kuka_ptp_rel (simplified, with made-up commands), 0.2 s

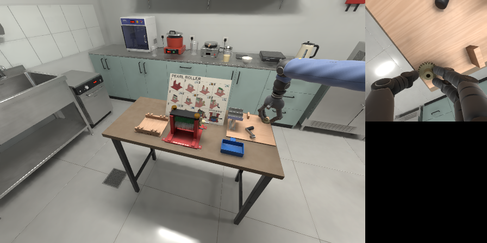R joints 102 44 -118 68 -72 7 75, 938 -550 42, 10 -11 -99, 77 64 0, 32, tips 0 -28 176, 15 26 178, -15 26 178. Torso joints 682. Base. Head 2 39. Camera 143 -5 649, 77 3 -63, 4 -100 -1

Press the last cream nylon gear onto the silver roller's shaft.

PTP_REL {A1 -0.06, A2 -0.06, A3 0.00, A4 -0.10, A5 0.03, A6 0.02, A7 -0.03}
GRIP(22.4)
SET_thumb({thumb_x 0.0, thumb_y 7.3, thumb_z -0.1})
SET_index({index_x 0.0, index_y -8.6, index_z -0.1})
SET_middle({middle_x 0.0, middle_y -8.2, middle_z 0.0})
